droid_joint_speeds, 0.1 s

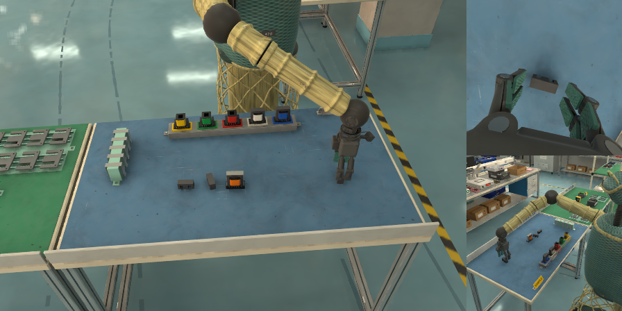R joints 107 4 54 76 -63 -63 -16, 826 123 55, 1 0 -100, 97 -26 1, 74. Torso joints 614. Base. Camera 1687 -350 1027, -71 8 -70, 15 99 -4

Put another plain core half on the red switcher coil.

[-0.07, -0.03, -0.06, -0.03, -0.02, 0.08, 0.00, 0.34, 0.000, 0.000, 0.000, 0.00]
